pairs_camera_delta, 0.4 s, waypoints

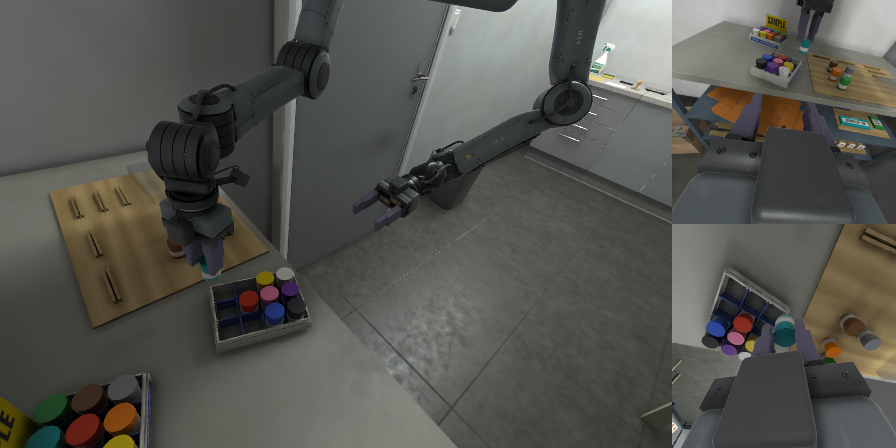R -225 64 536, -14 76 63, -91 -35 21, 32. L 74 -19 710, -76 49 -43, -65 -55 52, 60. Base. Camera 527, 14 -76 -63

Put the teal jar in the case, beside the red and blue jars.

R: position x=+81 y=+53 z=-39 rotation rx=-0.1 ry=+0.2 rz=-0.1 grip=-32 | L: position x=+0 y=+0 z=+0 | base forward=+0 left=+0 turn_left=+0.0
